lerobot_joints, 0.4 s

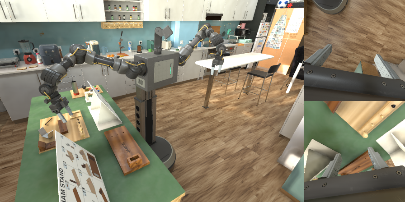R joints 48 126 -87 79 -60 46 5, 53 -759 1066, 20 22 -95, -73 68 0, 68. L joints -4 129 12 129 -67 34 142, 344 454 1190, 0 0 -100, 0 100 0, 110. Torso joints 793. Base. Camera 1025 -885 1638, -67 57 -48, 64 77 1
{"right_j1.pos": 48.0, "right_j2.pos": 126.3, "right_j3.pos": -86.7, "right_j4.pos": 79.1, "right_j5.pos": -60.4, "right_j6.pos": 46.4, "right_j7.pos": 4.6, "right_grip.pos": 62, "left_j1.pos": -4.2, "left_j2.pos": 129.4, "left_j3.pos": 12.3, "left_j4.pos": 128.7, "left_j5.pos": -67.0, "left_j6.pos": 33.6, "left_j7.pos": 141.6, "left_grip.pos": 100, "t1.pos": 793.3, "forward.pos": 0.0, "left.pos": 0.0, "turn_left.pos": 0.0}

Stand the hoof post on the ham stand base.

{"right_j1.pos": 66.2, "right_j2.pos": 127.5, "right_j3.pos": -110.2, "right_j4.pos": 62.7, "right_j5.pos": -55.9, "right_j6.pos": 52.5, "right_j7.pos": 8.3, "right_grip.pos": 62, "left_j1.pos": -4.3, "left_j2.pos": 129.5, "left_j3.pos": 12.3, "left_j4.pos": 128.7, "left_j5.pos": -67.0, "left_j6.pos": 33.5, "left_j7.pos": 141.6, "left_grip.pos": 100, "t1.pos": 793.3, "forward.pos": 0.0, "left.pos": 0.0, "turn_left.pos": 0.0}
